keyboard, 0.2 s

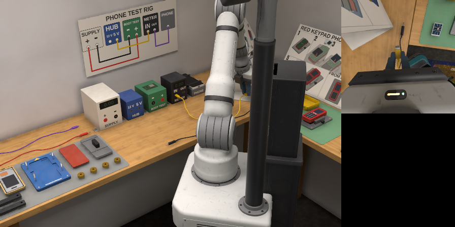R 296 883 1697, 21 97 13, 73 -6 -68, 15. Base. Camera 976, -2 50 87, 100 4 0

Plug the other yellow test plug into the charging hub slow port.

> a49 s21 k1 q8 x15
